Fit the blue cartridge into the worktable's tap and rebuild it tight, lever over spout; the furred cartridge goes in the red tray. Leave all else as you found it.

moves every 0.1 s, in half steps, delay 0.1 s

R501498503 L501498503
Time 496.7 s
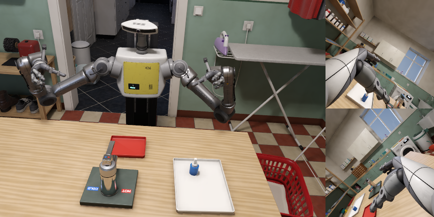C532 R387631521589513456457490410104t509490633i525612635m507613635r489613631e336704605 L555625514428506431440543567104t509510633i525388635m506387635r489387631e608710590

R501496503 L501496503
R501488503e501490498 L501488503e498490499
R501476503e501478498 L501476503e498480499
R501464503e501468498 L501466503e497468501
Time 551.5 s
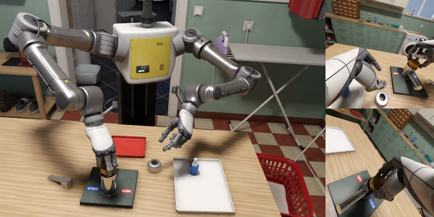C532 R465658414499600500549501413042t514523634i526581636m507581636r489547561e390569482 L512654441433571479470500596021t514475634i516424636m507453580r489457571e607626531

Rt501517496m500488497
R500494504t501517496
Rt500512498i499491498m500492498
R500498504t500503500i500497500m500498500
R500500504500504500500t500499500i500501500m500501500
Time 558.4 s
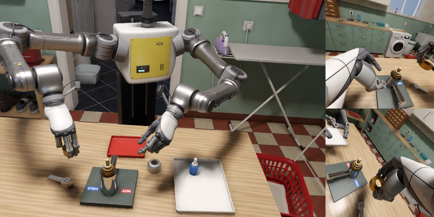C532 R435642415500600501549501413042t514520634i526579635m507578635r489547560e364582500 L490644423430571495493500600021t514475634i516424636m507453580r489457571e583621515

Rt499522495 L434486452499516502500
Rt499523495 L452508471497510501500
Rt499522495 L468528492
Rt499521495 L488524503
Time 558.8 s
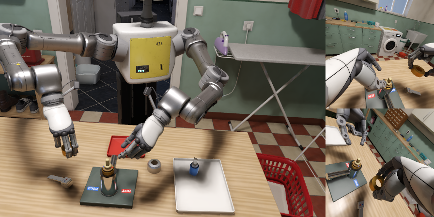C532 R435642415500600500549500413042t514521634i526579635m507579635r489547560e364582500 L477641413430571504505499600021t514475634i516424636m507453580r489457571e562620508

Rt499521495 L498510504
Rt499521495m500491497
Rt499521495 L500498504500500500500
Rt499521495
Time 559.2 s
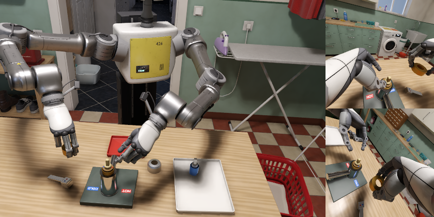C532 R435642415500600500549500413042t514521634i526579635m507579635r489547560e364582500 L475645413429571503505500600021t514475634i516424636m507453580r489457571e561622508

Rt499521495m500490497
Rt499522495
Rt499522495 L502496505
Rt499522495
Rt499522495
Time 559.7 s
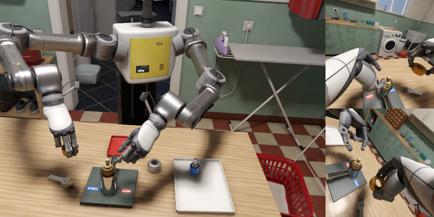C532 R435642415500600500549500413042t514521634i526579635m507579635r489547560e364582500 L475645413429571503505500600021t514475634i516424636m507453580r489457571e561622508

Rt499522495
Rt499522495
Rt499521495 L498500504t501495500i500504500
Rt499521495 L489508504t501493500i500506500
Rt499521495 L482516505i500507500
Rt499522495 L478520505t501495500i500507500
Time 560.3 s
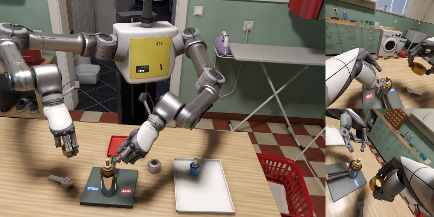C532 R435642415500600500549500413042t514521634i526579635m507579635r489547560e364582500 L474646413429571503505500600013t515470634i516428636m507453580r489457571e560622508

Rt499522495 L480520506t501496500i501507500
Rt499522495 L480518506t501496500i501507500
Rt499522495 L480518506t501496500i501507500
Rt499522495 L480518504t501496500i501507500
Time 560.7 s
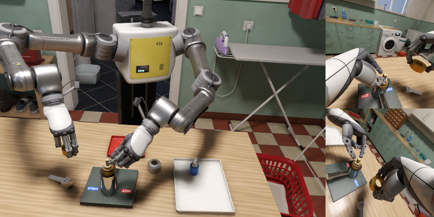C532 R435642415500600500549500413042t514521634i526579635m507579635r489547560e364582500 L469651413429571504505500600004t516465634i517437636m507453580r489457571e556624508

Rt499522495 L487514505t501496500i500504500
Rt499522495 Lt501495500i500501499
Rt499522495 L497500505t501486495i503518493m500500499r500500499
Rt499522495 Lt503471487i507535483m500500496r500500497
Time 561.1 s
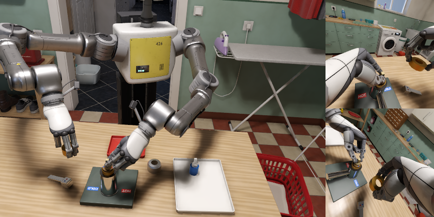C532 R435642415500600500549500413042t514521634i526579635m507579635r489547560e364582500 L466653413429571503505500600000t517461635i517438637m507453580r489457571e554625508

Rt499521495 Lt506458476i510546471
Rt499521495 Lt506459477m500500497r500500497
Rt499522495 Lt505458476i510545471m500500497r500500497
Rt499522495 Lt505459477m500500497r500500497
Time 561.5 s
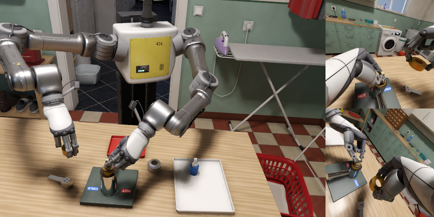C532 R435642415500600500549500413042t514521634i526579635m507579635r489547560e364582500 L466653413429571503505500600000t517460634i517441636m507453576r489456568e554625508

Rt499522495 L500494504t505459477m500500497r500500497
Rt499522495 L500488504t505459477i510546470m500500497r500499497
Rt499522495 L500480504t505459477m500500497r500499497
Rt499522495 L502472505t505459477m500500497r500499497
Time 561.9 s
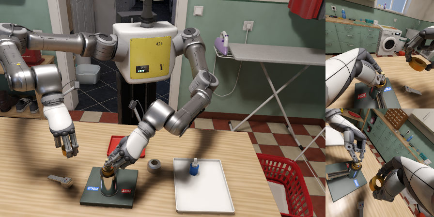C532 R435642415500600500549500413042t514521634i526579635m507579635r489547560e364582500 L466653413430571503504500600000t517459634i517440636m507452572r489456564e554625508

Rt499522495 L502466505t505459477m500500497
Rt499522495 L504464506t505459477m500499497r500499498
Rt498522495 L504460506t505459477
Rt498522495 L504462506t505459477r500498499
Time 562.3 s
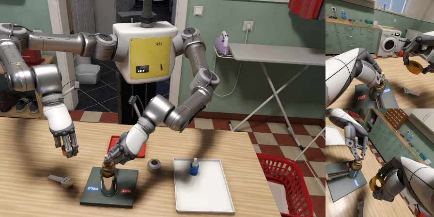C532 R435642415500600500549500413042t514521634i526579635m507579635r489547560e363582500 L466648413430571503505500600000t517459634i518440636m507452568r489455561e554622508

Rt498521495 L505464504t505459477
Rt498521495 L503460504t505459477
Rt498522495 L504460506t505459477
Rt498522495 L504484506t505460477
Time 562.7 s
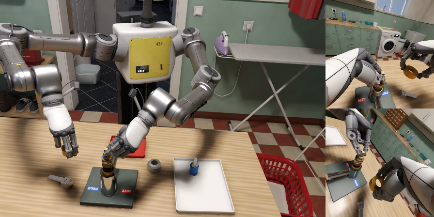C532 R435642415500600500549500413042t514521634i526579635m507579635r489547560e364582500 L466641413429571503505500600000t517459634i518440636m507451568r489453560e555618507

Rt498522495 Lt505460477
Rt498522495 Lt505460477
Rt498522495 Lt504461478i510547469
Rt498522495 L503488512t503466482i509543474
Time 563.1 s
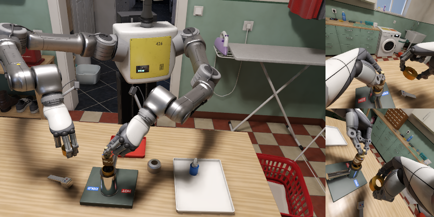C532 R435642415500600500549500413042t514521634i526579635m507579635r489547560e364582500 L466640413429571503505500600000t517458633i517439637m507451568r489453560e555617507

Rt498522495 L504468524500496500500t502469484i508541477
Rt498522495 L507466545500490500500t502471486i507539479
Rt498522495 L512492578500482500500t502472487i507537481e576488512
Rt498522495 L518520603500478500500t502473488i507536482e589488517
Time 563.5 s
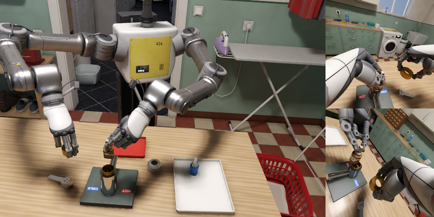C532 R435642415500600500549500413042t514521634i526579635m507579635r489547560e364582500 L467636419429571500499500600000t517459633i518440636m507451568r489453560e561614507

Rt498522495 L517532614500476500500t501473488i506534482e579486520
Rt498521495 L516534616503476499500t502472488i506533483e558498518
Rt498521495 L513534614503476499500t502472488e545510517
Rt498522495 L513534612501476498500t502472488i506532484e529522514
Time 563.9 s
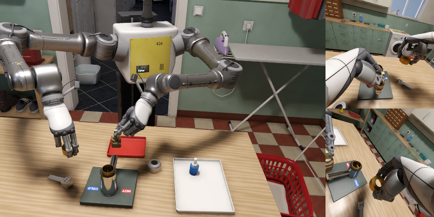C532 R435641415500600500549500413042t514521634i526579635m507579635r489547560e364582500 L470643441430570487481500598000t517461634i518441636m507451568r489453560e578612511

Rt498522495 L515536613501476498500t502473488i506531484e517526510
Rt498522495 L513532612503476499500t502473488
Rt498522495 L513534612503476499500t502473488
Rt498522495 L512542601501478498500t502473489
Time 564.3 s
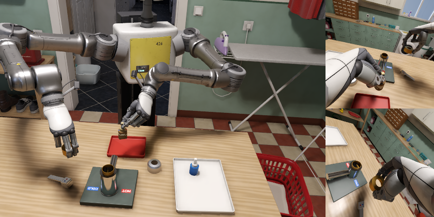C532 R435642415500600500549500413042t514521634i526579635m507579635r489547560e364582500 L473650463433570475465500593000t517461634i517442636m507451568r489453560e583617514

Rt498522495 L511556580501482498500t502473489i506530485
Rt498522495 L506570554501488498500t502473489
Rt498522495 L502578528t502473489
Rt498522495 L502572510t502472488
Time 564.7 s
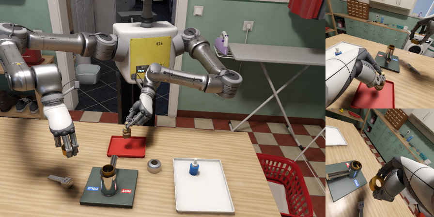C532 R435642415500600500549500413042t514521634i526579635m507579635r489547560e364582500 L475662477437570467454500589000t517461634i518442636m507451568r489453560e582626515

Rt498522495 L502556505t502472488
Rt498522495 L501538503t502473489
Rt498522495 L500526504t502473489
Rt498522495 L501516503t502473489
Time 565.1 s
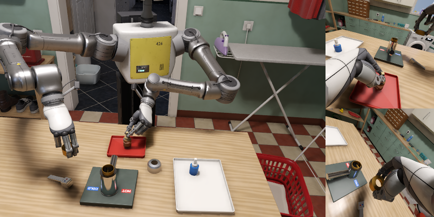C532 R435642415500600500549500413042t514521634i526579635m507579635r489547560e364582500 L475673477437571468454500589000t517461634i518442636m507451568r489453560e582633517

Rt498522495 Lt502473489
Rt498522495 Lt502473488
Rt498522495 Lt502472488
Rt498522495 Lt502473489
Rt498522495 L501500503t500484495i503517493
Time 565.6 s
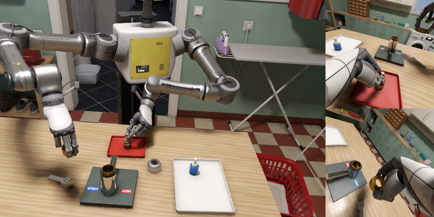C532 R435642415500600500549500413042t514521634i526579635m507579635r489547560e364582500 L475675477437571468454500589000t517461634i518442636m507451568r489453560e581635518

Rt498522495 L501498503t500499500i500502500
Rt498522495 L500496504t500501500i500499500
Rt498522495
Rt498522495 Lt500500499i500500499
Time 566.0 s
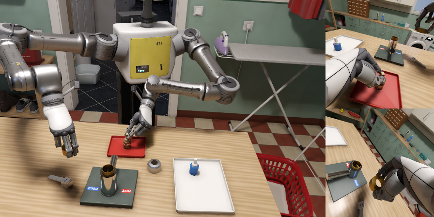C532 R435642415500600500549500413042t514521634i526579635m507579635r489547560e364582500 L475675477437571468454500589002t516463635i517440637m507451568r489453560e581635518

Rt498522495 Lt500500499i500499499
Rt498522495 L506488505t500504499i500496499
Rt498522495 L517466510t499508500i499489499m500501505r500502505
Rt498522495 L526448515t499510500i499488499m500501504r500503507
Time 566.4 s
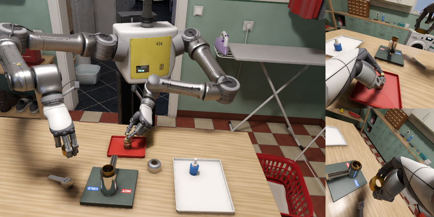C532 R435642415500600500549500413042t514521634i526579635m507579635r489547560e364582500 L476673478437571468454500589005t516466633i517437635m507452568r489453560e582634518

Rt498522495 L533440515t498510500i499488500m500501508r500503507
Rt498522495m499491498 L539444512500496500500t499506500m500500505r500501506
Rt498522495 L544452505500490500500t500502501m500499504
Rt498521495 L550464497500482500500t500499500m500500502
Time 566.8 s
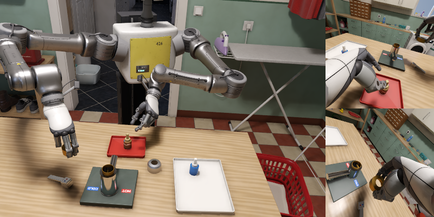C532 R435642415500600500549500413042t514521634i526579635m507579635r489547560e364582500 L483662480438571466452500588022t514476634i516424635m507453576r489456569e588627518

Rt498521495 L559476488500472500500t500498500m499500502r500500501
Rt498521495i499490498 L566488482500464500500m499500502e512506508
Rt498520495 L570494478500462500500m500500502e512504508
Rt498520495 L571498476500462500500i500501500m500500502e508478502
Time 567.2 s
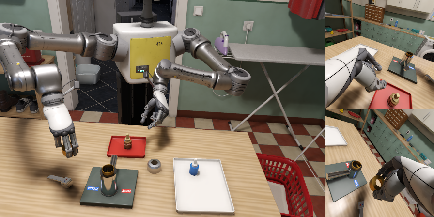C532 R435642415500600500549500413042t514521634i526579635m507579636r489547560e364582500 L496658476446571454435500576021t514475634i516423635m506453578r489456571e592624520

Rt497520495 L570498473500460500500e503448493
Rt498522495i498489498m500490497 L569498475501460498500e501434489
Rt498524495i498488498m500489497 L570496473501460498500e498432490
Rt498524495 L572496474500460500500e496436494
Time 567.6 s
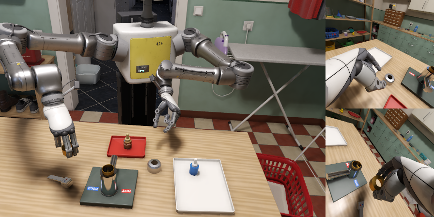C532 R435642415500600500549500413042t514521634i526579635m507579636r489547560e364582500 L511657470460571442417499556020t514475634i516424635m507453580r489456571e594616519

Rt498523495 L572496474498460499500e494438493
Rt497521495i499489498m500490497 L570496473501462498500e490440493
Rt497519496i499490498m500491498 L570494473501462498500e491442496
Rt497517496i499491498m500492498 L570494473500462500500e488444497
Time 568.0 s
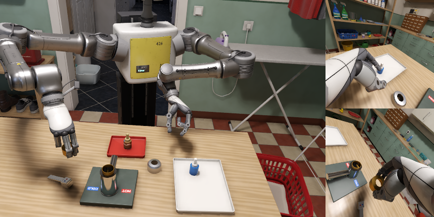C532 R435642415500600500549500413042t514521634i526579636m507579636r489547560e364582500 L526657464478571433405500531020t514475634i516424635m507453580r489456571e593603518

Rt497516497 L570496473500460500500e482444496
Rt496515497i499492499m500493498 L564504472501464498500e478454494
Rt497517497m500492498 L549518470501472498500e476472491
Rt497518497i499491499 L533532471500482500500e476496489
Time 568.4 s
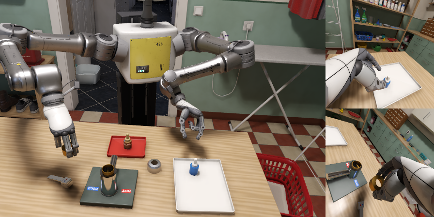C532 R435642415500600500549500413042t514521634i527579636m507579636r489547560e364583500 L541658457496570429400500506020t514475634i516424635m507453580r489456571e591592518

Rt497517497 L516542476500490500500e485524489
Rt496515497i499492498m499493498 L505536485e489528490
Rt496513497i499493498m499494498 L501518494
Rt496511498i499495499m500495499
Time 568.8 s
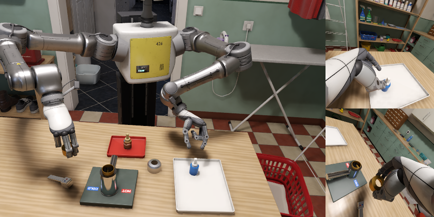C532 R435642415500600500549500413042t514520634i527579636m507579636r489547560e364582500 L544665452501571429400500499020t514475634i516424635m507453580r489456571e587593516

Rt497513498i499494499
Rt497519496i498491499m500492498
Rt498522495i498489498m499490497 L501502498t501498500i500502500
Rt498521495 L502512492t501496500i500504500
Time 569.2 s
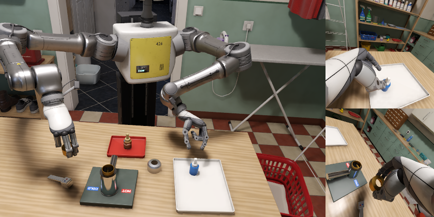C532 R435642415500600500549500413042t514521634i526579636m507579636r489547560e364582500 L544665452501571429400500499020t514475634i516424635m507453580r489456571e587594516

Rt497519496i499490498 L502520486i500504500
Rt497518496m500491497 L501522483t501497500i500504500
Rt497517497i499491498m500492498 L501520483t501497500i500504500
Rt497516497 L501520483i500504500
